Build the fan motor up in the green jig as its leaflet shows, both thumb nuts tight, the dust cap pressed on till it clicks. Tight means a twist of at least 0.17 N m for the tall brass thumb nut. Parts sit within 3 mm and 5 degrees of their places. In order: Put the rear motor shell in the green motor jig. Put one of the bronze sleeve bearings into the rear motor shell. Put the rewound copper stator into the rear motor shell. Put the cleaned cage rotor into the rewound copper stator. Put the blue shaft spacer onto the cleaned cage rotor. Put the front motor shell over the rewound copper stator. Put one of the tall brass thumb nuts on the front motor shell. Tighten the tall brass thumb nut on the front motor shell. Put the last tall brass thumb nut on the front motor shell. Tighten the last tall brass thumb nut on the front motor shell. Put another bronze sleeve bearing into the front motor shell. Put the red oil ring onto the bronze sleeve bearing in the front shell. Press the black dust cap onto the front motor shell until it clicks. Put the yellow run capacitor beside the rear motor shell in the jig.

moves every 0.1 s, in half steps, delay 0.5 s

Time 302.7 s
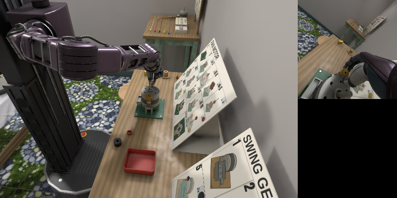C539 R502615424500600499527501596018t512524604i520555605m505555604r491533555l482533549e457550354

R502498502500604498500t507509498i498496499m500496499r500500498
R501498504500604500500t507506499i498497499m500497499r500500498l500500498e543494565
R502500502500606500500t506505499i498498499m500498499r500501498l500501499e545452592
R502498500498586500500t505504499i499499500r500501499e534436596
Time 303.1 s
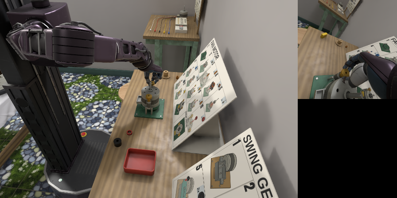C539 R502615424499600499574501568016t508526603i521553604m505555604r492533552l483534546e456544354

R500498500496548499500t504508498i499498499m500497499r500502500
R498498500498518500500t500509498i499497500m500496499r500501500
Rt500511497i499496499m500495498r500501499
Rt500513497i499495499m500494498
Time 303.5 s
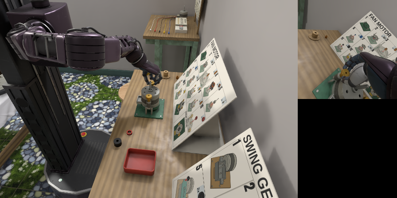C539 R502615424499600501600501506018t511525604i521554605m505556605r492533550l482534544e462547361

Rt499513496l500501499
Rt499513496i500494498m499493497r499501499
Rt499510497i500496499m500495498r500501499
R498500500498494500500t500504499i500498499m500498499l500499500e498492502
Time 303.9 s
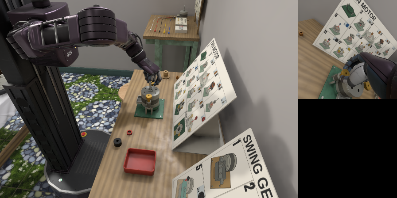C539 R502615425500600500594500467018t515524604i519554605m505556605r492535549l482535544e466539373

R498502500498486500500t500499500i499501500m500501500r500499501l500499501e496486501
R498502500500466500500t500497500i499503500m500503500r500499501
R498500500500446502500t500495500i499505500m500505500
R498500500500432502500e474496451
R500500500500434500500i500503500m500502500
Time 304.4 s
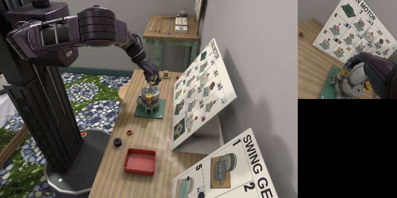C539 R502615425500600500594500467017t514525604i520553605m505555605r491536547l482536543e466540373

R500498502500454498500t499498500r500499503l500500501
Rt498499500i501502500l501498503
R497498503502496500500t498499500l501499504
Rr500500502l500500503
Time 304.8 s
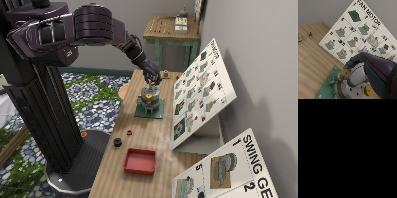C539 R502615424500600500599500488023t515522604i519556605m505558605r492535548l481535544e464538370

Rl500500503
R500500502t500505500i500497501m500496501r500500504l500499503
hold
Ri500496500m500496500
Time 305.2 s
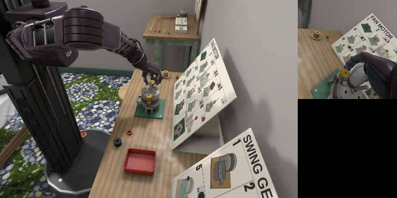C539 R502615424500600499598500520029t514519604i519559605m506560605r492534550l482534545e460537364

R500500502498502500500
R500498502498508500500t501514496i499493498m499493497r500500499l500501499
R500498502500522500500t503528489i499487496m499487494r500500497l501500498
R498498502500532500500l501500498
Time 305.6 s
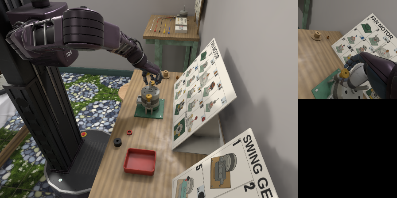C539 R502615424500600500598500520028t513519604i520560605m506559605r492534553l482533549e460538363

R500498500500538500500t504529487i498487495m500489495l501500498e513498525
R500498500500538500500t505530486i497486495m500488495r500500498l501500498
R500498500500538500500t506529486r500500498
R500498500498540500500t507527488i498488496m499489495r500500498l500500498
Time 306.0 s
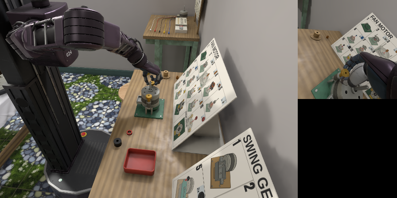C539 R502615424500600499598500518020t513523604i520555605m505555605r492534555l482533550e461538364

R500498500498540500500t507523491i499490497m499491496r500500498l500500498e515494536
R500498500498532500500t507519493i499492497m500493497r500500498e511486535
R500498500500518500500t507515495i499494498m500495498r500500498l500500498
Rt508512496i499495499m500496499
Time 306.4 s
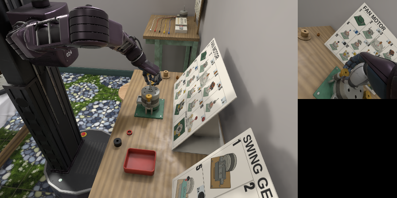C539 R502615424500600500600500494016t510526604i520554604m505553604r492534552l483533547e463538368

Rt508511497i499496499r499501499l500501499
Rt508513496i498495498
Rt508515495i498493498m500495498r500501499
Rt508518494i498492498m500494498r500501499l500501499
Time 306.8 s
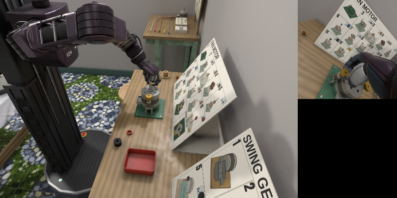C539 R502615424500600500595500470016t509526604i520554605m505554604r492534550l483533545e466537374

Rt507517495
R499500504t503507498i500497499m500498499l500500501
R501500506500496500500t500499500i500501500m500501500r500499501l500499501
R501500506500466500500t500497500i500503500m500503500
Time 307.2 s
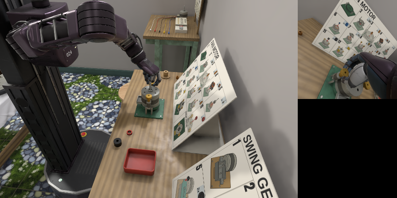C539 R502615424500600500594500467017t511524604i520554605m505554604r492534548l482533544e466537375

R499498504500430500500t501496500i500505500m500505500e474496449
R498498502500406500500i500503500e465506429
R498498502502406500500i500501500e463522424
R498500502502436498500t501498500i500501500m500502500r500500502l500500502
R500500502502470498500m500501501r500501504l500500503
Rt502498501m500501501r500500504
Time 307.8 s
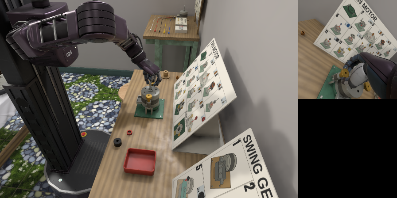C539 R502615424500600500597500475020t509522604i520555605m505555604r492534548l482534544e465537373

Ri500501501
Rr500500502l500500501
Ri500501500r500500502l500500501
Rl500500501
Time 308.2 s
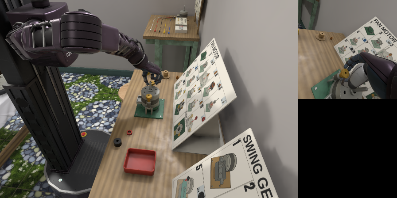C539 R502615424500600500595500532027t511520604i520558605m505559604r492534549l482533544e459539361

R498500502l500500501
Rr500500501l501499502
R498502502
hold
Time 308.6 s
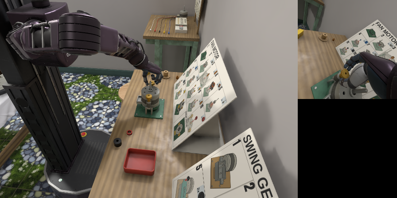C539 R502615424500600500594500535029t512518605i520560606m505560605r492534553l482533547e459539360

Rt501499500
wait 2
Rt500505500i500496500m500495500
R498500502498502500500
Ri500496500m500495500
R500502502500504500500t500504500i500496500m500499500
R500500500500516500500t501508498i499497499m500495498
R500500500500528500500t503523492i499491497m499488495r500500498l500501499
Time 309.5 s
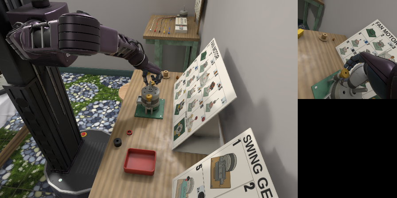C539 R502615424500600500594500535029t512519604i520561605m505560605r492534555l482532550e459539360

R500500500500536500500t504530486i498486495m499484492l500500498
R500500500500538498500t503522491i499490497m499487495r500500497
R500500500500538498500t503522491i498489497l501500498
R500500498498538500500t504524490i497487496m500487495r500500498l501501498
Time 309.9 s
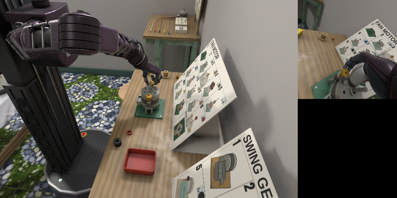C539 R502615424500600500594500533021t512523605i520556605m505556606r492534555l482532550e459539360

R500500498498540502500r500500498
R500500498500542500500t506523491i497489497m500488495r500500498l500500498e515492532
R498500498500544500500t507519493i498491497m500490496r500500498l500500498e515480542
R498500498498540500500t508515495i498493498m500492497r500500498e513468550
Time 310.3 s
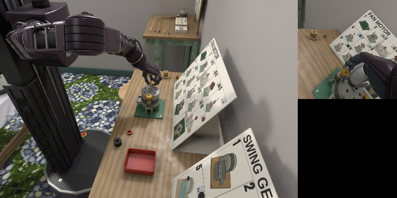C539 R502615424500600500599500512016t511526604i521555604m504554605r492534553l482533548e461541362

R498500498498526502500t510511498i499496499m500493498r500500498l500501498
Rt511508498i499497499m499495498r499501498
R497500497500504500500t511507498i499498499
Rt509506499i499499500m499496499l500501500
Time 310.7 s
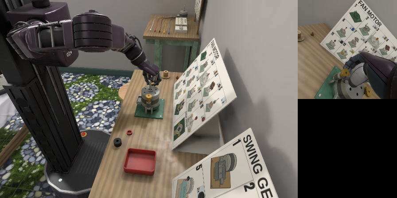C539 R502615424500600501598500482015t508526603i520554605m505554605r492534550l483533545e464541368

Rt508508498i499498499m499495498r500501500
Rt507515496i499494499m498492497
Rt503523492i499490497m498487495
Rt500511497i499495499m499494498
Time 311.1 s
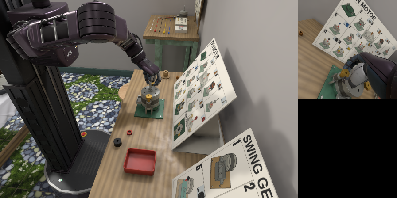C539 R502615424500600500595500467017t509525604i520554605m506555605r492534548l482534543e466537374

R498500498t499498500i500501500m501500500
R498500498500484502500t499496500i500504500m501503500
R498500500500456502500t499495500i500505500m501505500e484494470
R498500500500432500500t499496500i500505500
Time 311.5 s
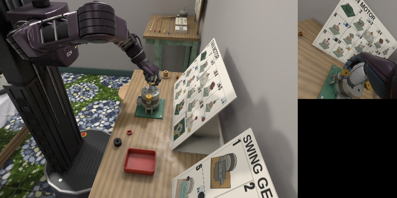C539 R502615424501600500594500467017t516525604i520554605m506555605r492535548l482535543e466537374

R498500502500424500500i500502500m500503500
R498498502500438500500t499498500i500501500r500499502l500499502e475518447
R499498504500466500500t498499500i500501500m499501500r500499504l500498503
Rt498499500r500499503l501498503
Rm499500500l501498503
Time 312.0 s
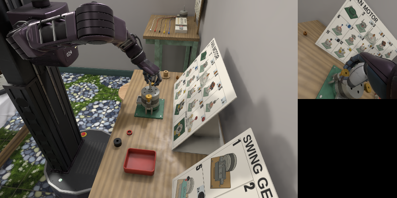C539 R502615424500600500597500474021t516522604i520556605m506557605r492535548l482535543e465537372

Rr500500502
hold
Rl500500501
Rt499504500i500497500m500495500r500500503l500501502
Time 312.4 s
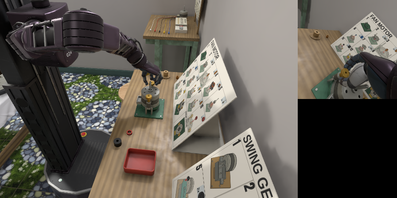C539 R502615423500600500598500520029t514519604i520559605m506561605r492534550l482534545e460539362

hold
Ri500497501m500495500
R498500502500502500500t500504500i500497500m500497499
R498498500500510500500t501500500i501500500m500499500
R498498500500522500500t501514496i499494498m500492497r500500499l500500499
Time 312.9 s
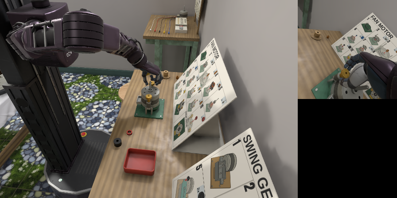C539 R502615424500600500598500520029t513518604i520560605m505561605r492534553l482532548e460539362

R498500502500534500500t503528489i498487496m499485494r500500497l500500498
R498500502498538500500t504536481i497482493m499481490
R500498502498538500500t505534482m499482491l501500498
R500498500500538500500t506533483i498482493r500500498l501501498
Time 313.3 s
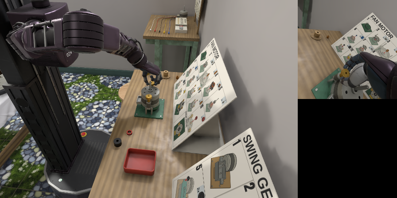C539 R502616424500600500598500519021t512522604i520557605m505556605r492534555l482533550e460539362

R498498502500538498500t505527488i499485495m497485493r500500498e513492532
R498500502498538500500t506524490i499488496m498487494r500500498l500500498e514478540
R498500500498530500500t507518494i499492498m498489496r500500498l500500498e510476537
Rt509514496i499494499m499491497r500500498
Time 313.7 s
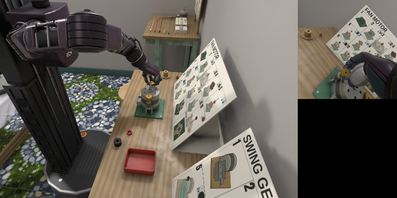C539 R502616423500600500600500500016t512526604i519555605m506554605r492534553l482533548e462540365

Rt510510497i499497499m499493497r500500498l500500498
Rt511507498i499498499m499494498r500501498l500501498
R497500497t509505499i499499499m498495498l500501499
Rt509508499i499498500
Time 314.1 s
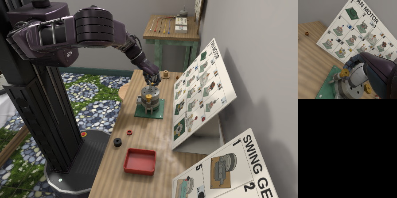C539 R502615424500600500597500477015t508526603i520554604m506554605r492534551l483534546e465538372

Rt509515496i499494499m498490497r499501500
Rt505516496m499491497
R497500497t497504499i500499499m500497499r500500501
R498500500500496502500t494497500i500502500m501501500r501499500
